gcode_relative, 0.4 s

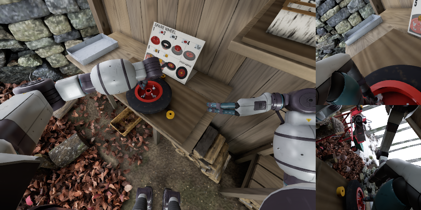R 450 -259 1051, 52 51 -69, -43 85 30, 119, tips 21 -14 152, 30 128 154, 6 130 154. L 645 161 939, 2 5 -100, -58 -81 -5, 0, tips 21 -44 154, 26 -63 155, 9 -54 84. Base. Head 5 56. Camera 111 6 1527, 56 5 -83, 9 -100 0

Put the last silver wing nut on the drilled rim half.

T2 G91 G1 X0.1 Y0.2 Z-9.8
